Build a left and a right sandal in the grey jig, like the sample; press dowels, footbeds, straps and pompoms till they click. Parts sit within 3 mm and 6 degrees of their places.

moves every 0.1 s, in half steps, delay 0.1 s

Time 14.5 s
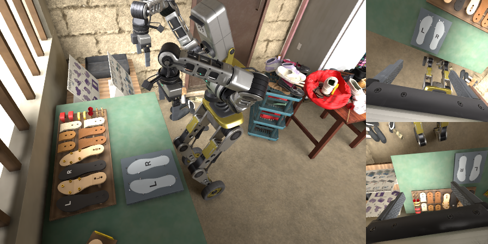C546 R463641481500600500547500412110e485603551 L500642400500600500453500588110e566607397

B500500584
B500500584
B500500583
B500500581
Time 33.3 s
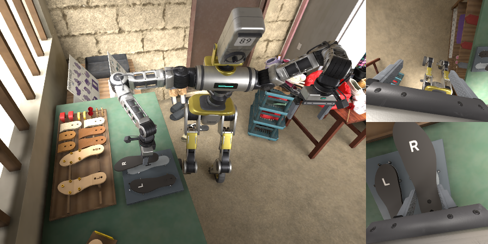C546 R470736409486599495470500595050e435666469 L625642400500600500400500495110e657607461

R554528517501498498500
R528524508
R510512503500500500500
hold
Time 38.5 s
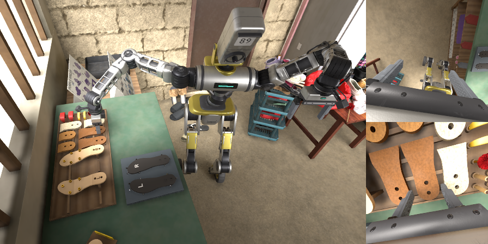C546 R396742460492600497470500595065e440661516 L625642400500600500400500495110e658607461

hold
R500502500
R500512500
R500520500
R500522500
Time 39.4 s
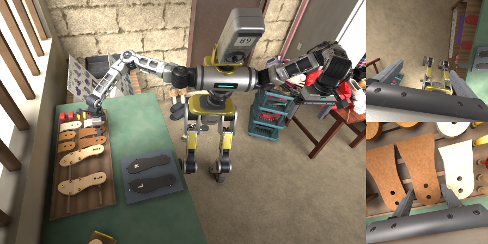C546 R396747460492600498470500595065e439662515 L625642400500600500400500495110e658607461

hold
R500500500500500500487
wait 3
R500498500500500500493
R500488500500500500504
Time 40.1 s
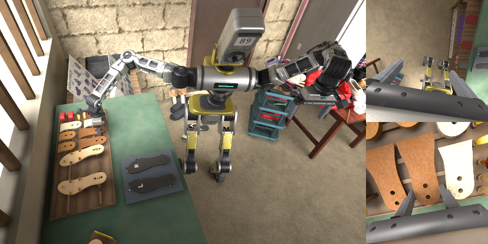C546 R396747460492600498470500595057e439662515 L625642400500600500400500495110e658607461

R501476498
R509464487e504498509
R521458473
R539464450
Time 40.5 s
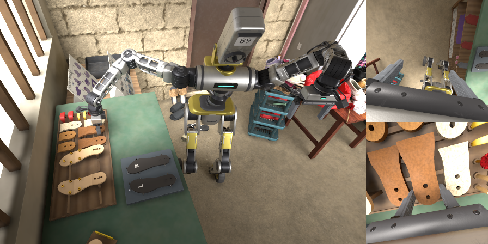C546 R397742459492600497470500595057e440661516 L625642400500600500400500495110e658607461

R556474432
R566486424
R571494424e485506463
R574498430e485510459
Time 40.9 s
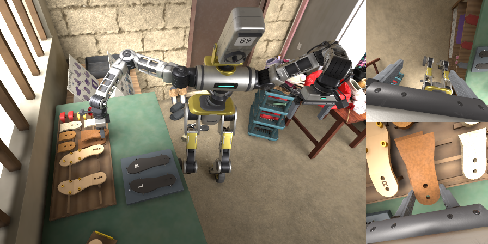C546 R408736446491600498470500595057e438660511 L625642400500600500400500495110e658607461

R578498432e486508457
R583500439
R586502443
R589502449
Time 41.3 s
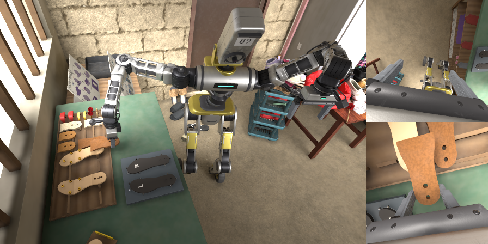C546 R426735431491600498470500595057e435661502 L625642400500600500400500495110e657607461

R592500453
R595500459
R596500466
R598500472
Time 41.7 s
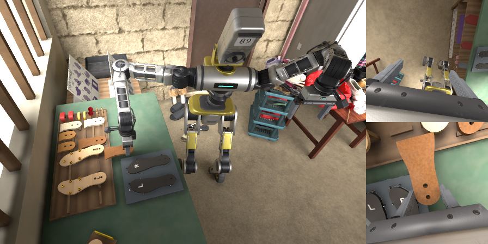C546 R447736421491600498470500595057e433663490 L625642400500600500400500495110e657607461

R601502478
R601502483
R601502487
R600508493e513510423
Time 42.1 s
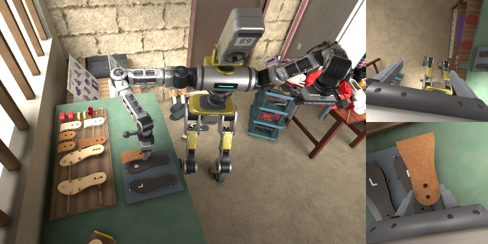C546 R469736416491600498470500595057e434665475 L625642400500600500400500495110e657607461

R593516499
R566522498
R539526502
R518516500
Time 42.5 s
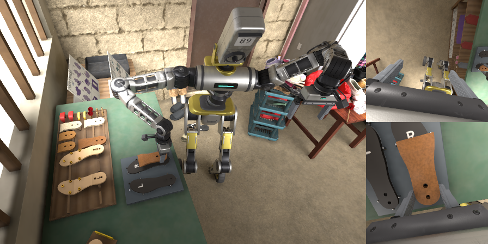C546 R488739415491600498470500595057e438668460 L625642400500600500400500495110e658607461

hold
hold
hold
R498506499500498500500
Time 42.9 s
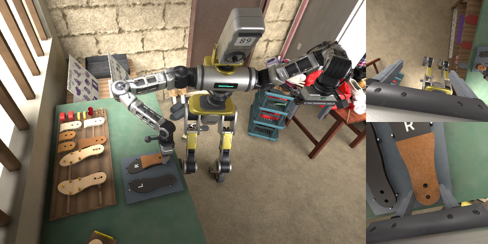C546 R491741415492600498470500595057e439669458 L625642400500600500400500495110e658607461

R498514499500496500500
R499516502
R500514500499498502500
R500508500
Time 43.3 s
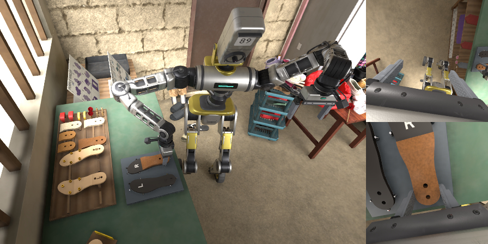C546 R490744415492600497468500595057e439670458 L625642400500600500400500495110e658607461

R500502500500500500500
R500502500
hold
R500502500500500500510
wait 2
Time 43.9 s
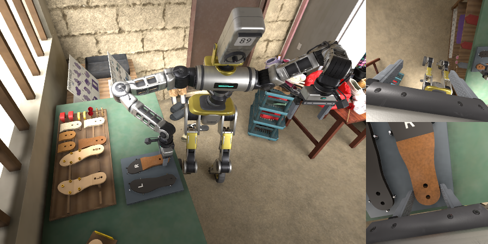C546 R490745415491600497468500595067e439670457 L625642400500600500400500495110e658607461

hold
R500498500
R500486500
R498474499
R485466499
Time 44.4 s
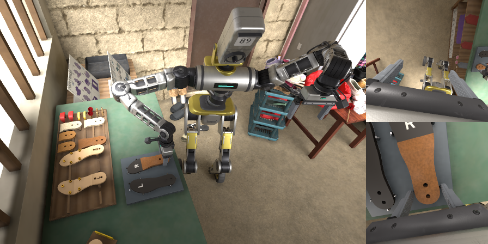C546 R490743415491600497468500595067e439670457 L625642400500600500400500495110e658607461

R465464498
R439468496
R414476496
R402484499500502500500
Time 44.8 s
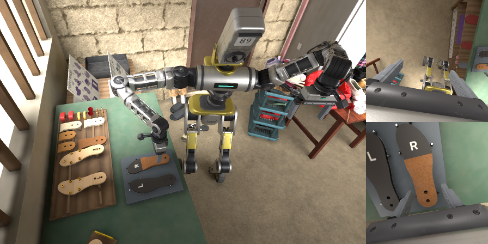C546 R480735414491600497468500595067e436667465 L625642400500600500400500495110e658607461

R402490503
R401496508
R400496511
R400496518
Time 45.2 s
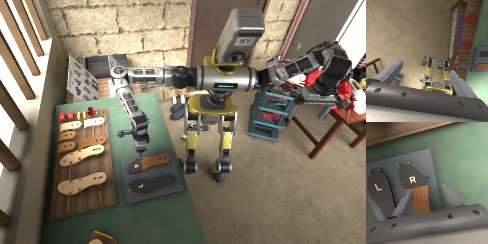C546 R458733415491600497469500595067e433664479 L625642400500600500400500495110e658607461

R402496524e500496552
R404496529500502500500e502498548
R407498535e504496545
R409498541e506496546
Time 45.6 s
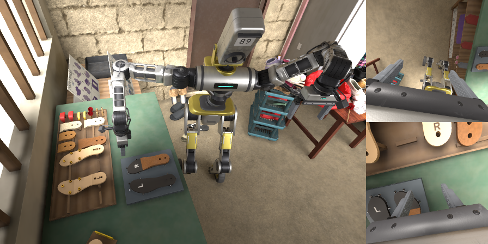C546 R436732421492600497469500595067e433663491 L625642400500600500400500495110e657607461

R412496544e507498539
R414496548e508498538
R416498553e508496536
R420504558e508500533
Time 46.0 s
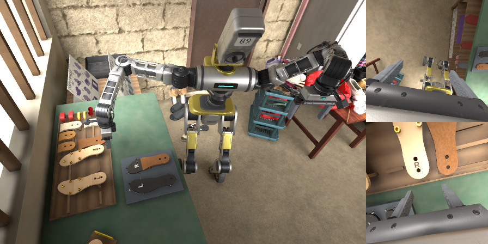C546 R416732431492600497469500595067e435662500 L625642400500600500400500495110e658607461

R429510555
R449516541
R470520527
R487514511
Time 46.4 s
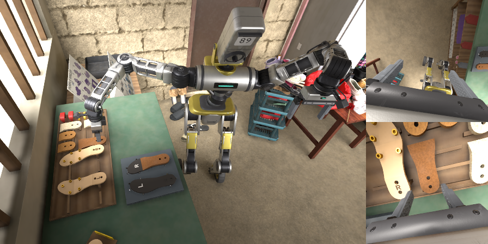C546 R403734441492600497469500595067e436662506 L625642400500600500400500495110e658607461

hold
hold
hold
R500500500500502500500
R500502500
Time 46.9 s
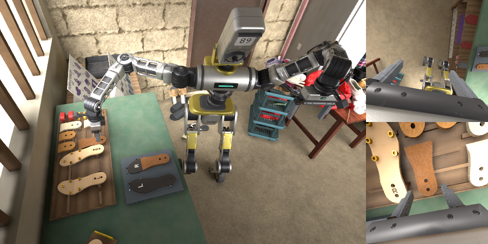C546 R402736442492600497470500595067e436662507 L625642400500600500400500495110e658607461

R500514500
R501528498
R500538500
R500540500
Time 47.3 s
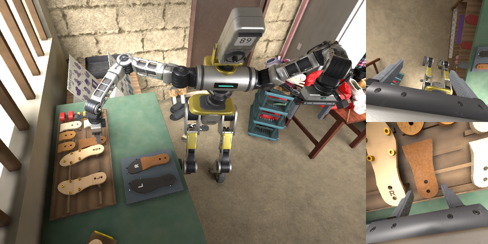C546 R402740442492600497470500595067e436662505 L625642400500600500400500495110e658607461

R500534500
R500524500
R499512502
hold
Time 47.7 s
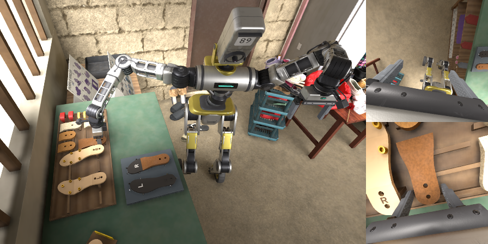C546 R402747442492600497470500595067e435662503 L625642400500600500400500495110e658607461

hold
R500500500500500500485
hold
hold
hold
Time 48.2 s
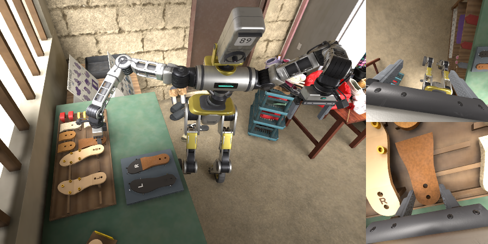C546 R402747442492600497470500595057e435662503 L625642400500600500400500495110e658607461

R501498498
R501488498500500500493
R500472500500500500504
R503452499e505498516
R510436489e505498516
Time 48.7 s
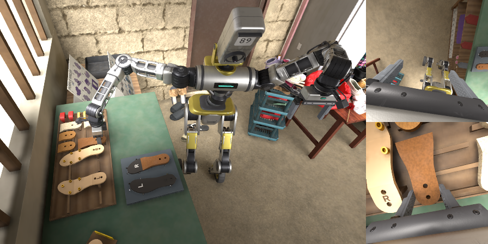C546 R402744442492600497470500595057e436662504 L625642400500600500400500495110e658607461

R529436470e501500503
R548446451e496502487
R563466438
R572484434
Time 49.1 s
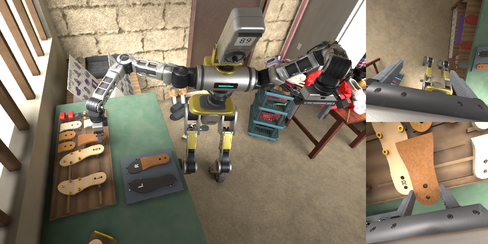C546 R408730436491600497470500596057e436662504 L625642400500600500400500495110e658607461

R577498434
R576504436
R580508438
R583508439
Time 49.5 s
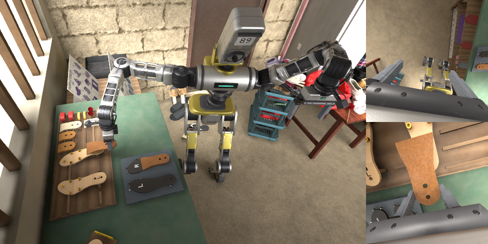C546 R425729422491600498470500596057e434662494 L625642400500600500400500495110e658607461

R583508444
R584510447
R586510448
R587508448500498500500
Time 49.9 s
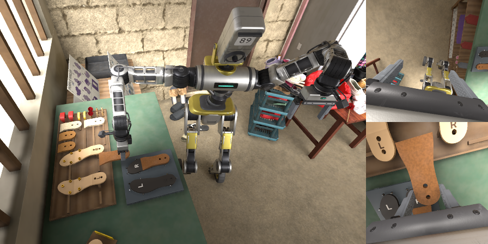C546 R443731409491600498470500596057e433664480 L625642400500600500400500495110e658607461

R589508454
R592510457
R592510457
R593508460e529510423
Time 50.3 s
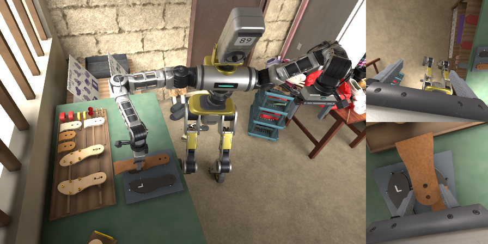C546 R464733399491600498470500595057e436667463 L625642400500600500400500495110e658607461

R593508465e531504426
R593510467
R593516469
R585522474
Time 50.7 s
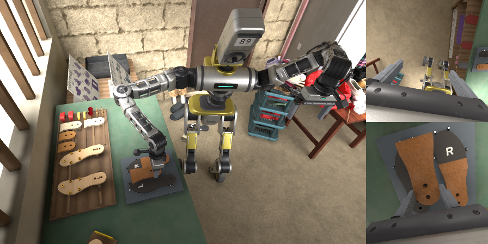C546 R485735391491600498470500595057e444669447 L625642400500600500400500495110e657608461

R563526483
R536526492
R515516497
hold
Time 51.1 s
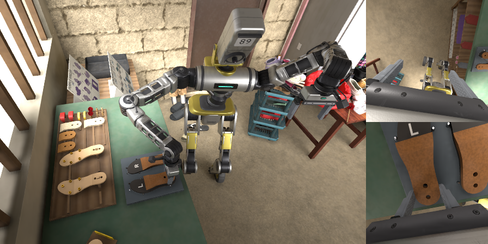C546 R499740387491600498470500595057e452672436 L625642400500600500400500495110e657607461

hold
hold
R500508500
R502514501
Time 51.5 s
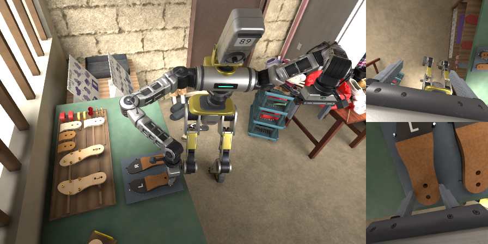C546 R499741386491600497470500595057e452672436 L625642400500600500400500495110e657608461

R502516501500502500500
R500514500
R500508500
hold
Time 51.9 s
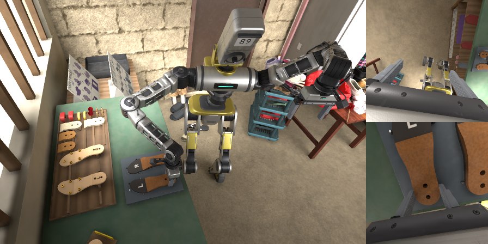C546 R500744387491600497470500596057e452674436 L625642400500600500400500495110e657608461

R500502500
hold
R500502500500500500510
hold
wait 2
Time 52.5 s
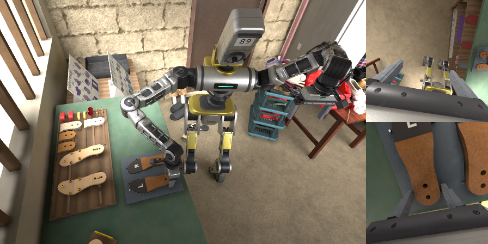C546 R500745387492600498470500596067e452674436 L625642400500600500400500495110e657608461

R500498500
R500486500
R497472501
R482464504
R461462509
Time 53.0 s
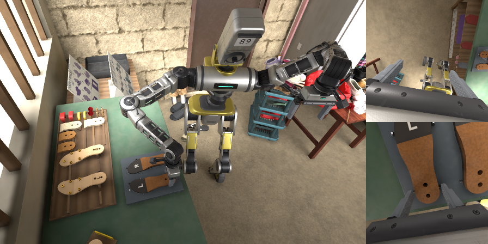C546 R499742387491600497470500596067e452673436 L625642400500600500400500495110e657608461

R435470521
R413478529
R404486534
R405492536
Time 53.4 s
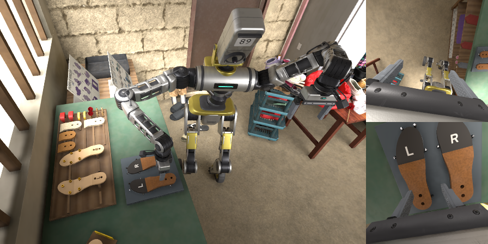C546 R486735391492600497470500596067e444669446 L625642400500600500400500495110e657608461

R405494541
R405496543
R408496547
R408496551
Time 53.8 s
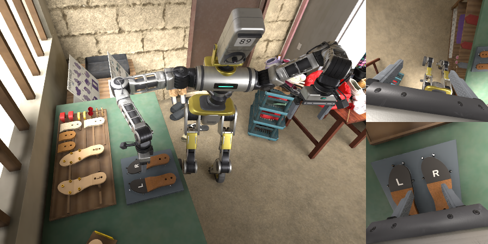C546 R464733399492600497470500596067e436667464 L625642400500600500400500495110e657608461

R411496555
R414496557
R417496561
R418498563
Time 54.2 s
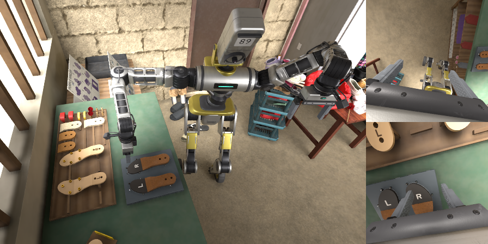C546 R444732411492600497470500596067e433664482 L625642400500600500400500495110e657608461

R420496567e505492573
R423496570e510496573
R428496573
R429496576
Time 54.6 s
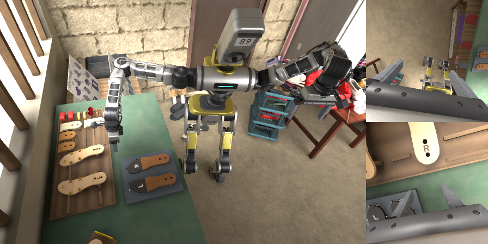C546 R426731426492600497470500595067e434662498 L625642400500600500400500495110e657607461

R433496578
R434496580e519498555
R438498585
R442498585
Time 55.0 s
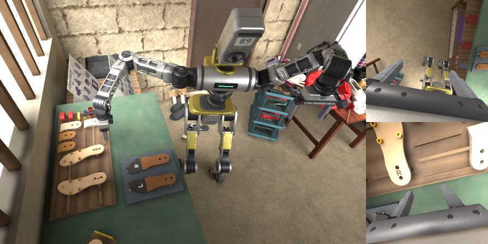C546 R411730444492600497470500596067e438660512 L625642400500600500400500495110e658607461

R444498586
R448498588e522504541
R451502590
R456508585
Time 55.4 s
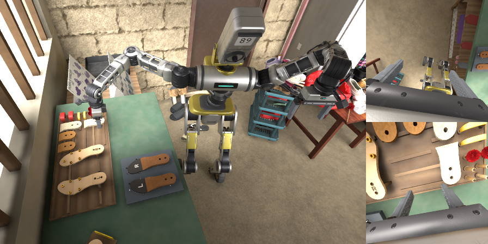C546 R398730463492600497470500596067e443660522 L625642400500600500400500495110e658607461

R470516563
R482520538
R492514516
R498506504
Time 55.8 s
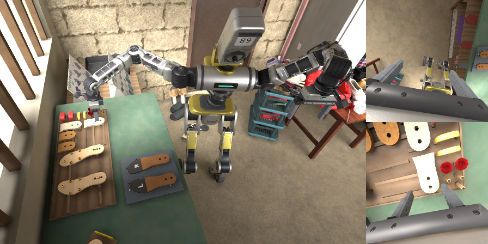C546 R391733477492600497470500595067e446660527 L625642400500600500400500495110e658607461

hold
R500500500
R500502500500500500497
R500516500
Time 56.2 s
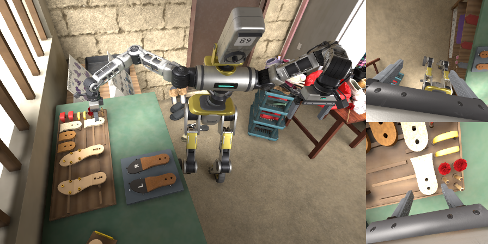C546 R391734478492600497470500596067e446661527 L625642400500600500400500495110e658607461

R500532500e496516495
R498542499e493520492
R498546499e493516492
R500540500500498500500e496516491
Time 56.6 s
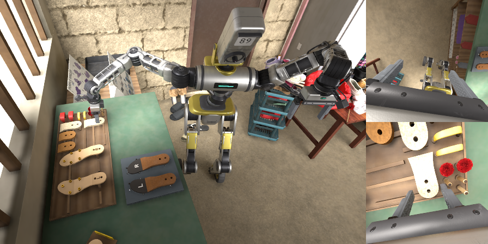C546 R391740478492600497470500596064e445663526 L625642400500600500400500495110e658607461

R500528500
R500514500
hold
hold
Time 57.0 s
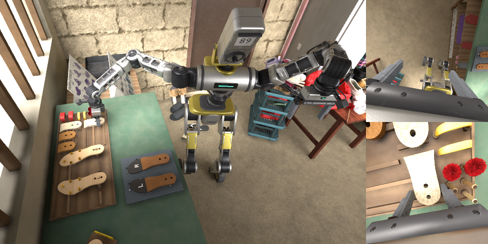C546 R390747478492600497470500595064e445666524 L625642400500600500400500495110e658607461

hold
R500500500500500500488
hold
hold
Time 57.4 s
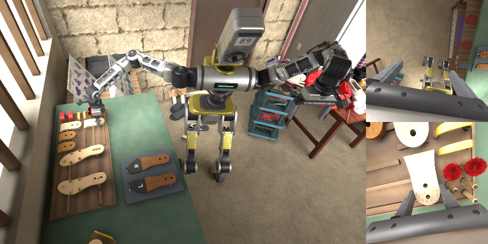C546 R391747478492600497470500595057e445666524 L625642400500600500400500495110e658607461

hold
R500498500500500500493
R500488500500500500504
R503474495
R514464473
R527462448
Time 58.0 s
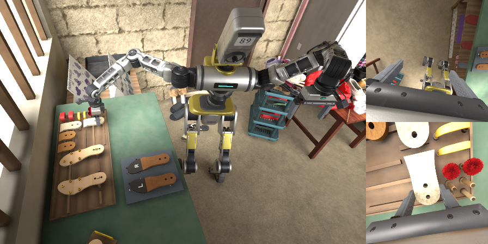C546 R391744477492600497470500595057e445664525 L625642400500600500400500495110e658607461

R539468428e488490480
R548478417e484498474
R556488414e483496468
R559492416e481496463
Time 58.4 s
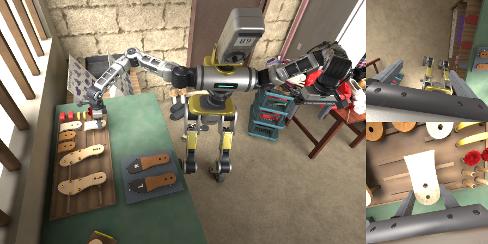C546 R399737463492600497470500595057e443662521 L625642400500600500400500495110e658607461

R564494420e483502464
R567496422e481506459
R572498427
R576498431
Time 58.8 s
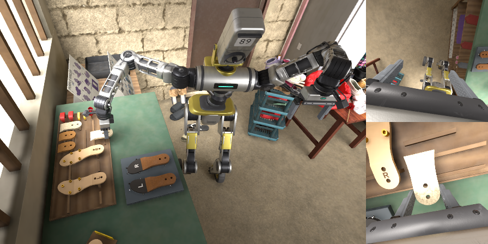C546 R413735445491600498470500595057e439662513 L625642400500600500400500495110e657607461

R581496436
R585496440
R587498446
R588496451500498500500
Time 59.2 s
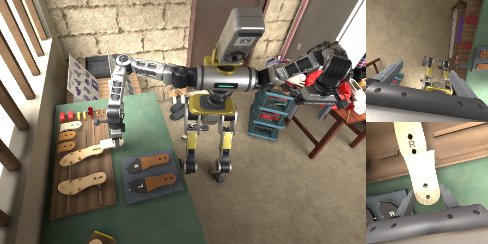C546 R431735430491600497470500595057e435662502 L625642400500600500400500495110e658607461

R594496458
R596496462
R597496469
R599498475
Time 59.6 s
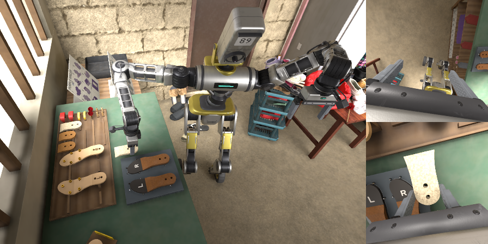C546 R452734421491600497469500595057e433663488 L625642400500600500400500495110e658607461

R600498480
R601500483
R600506489
R593514494e514508424
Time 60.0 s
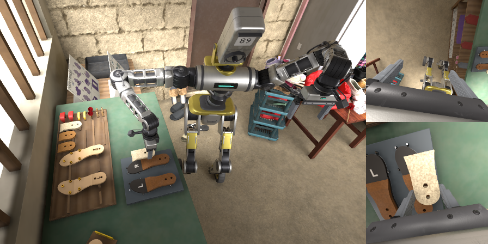C546 R475734416491600497469500595057e434666472 L625642400500600500400500495110e658607461

R567522496
R538524497
R515518501
hold
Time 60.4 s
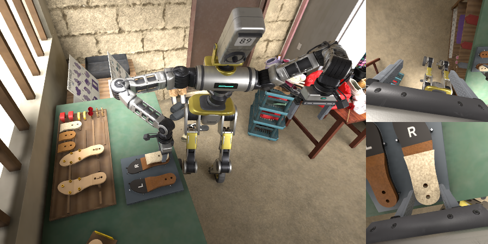C546 R490738415491600497469500595057e438668459 L625642400500600500400500495110e658607461

R500500500
hold
hold
R501506498500498500500
R503514499498496499500
